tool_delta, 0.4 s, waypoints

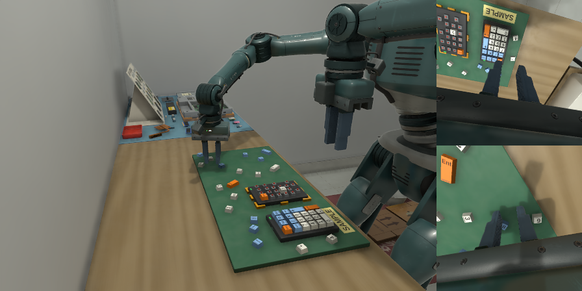R -31 390 866, 1 100 4, -99 0 17, 25. L 219 211 542, 0 100 0, 23 0 -97, 24. Base. Camera 447, -1 37 93, 100 3 0

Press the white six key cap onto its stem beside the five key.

R453548512500498511500 L500500500500500500500 B500500500
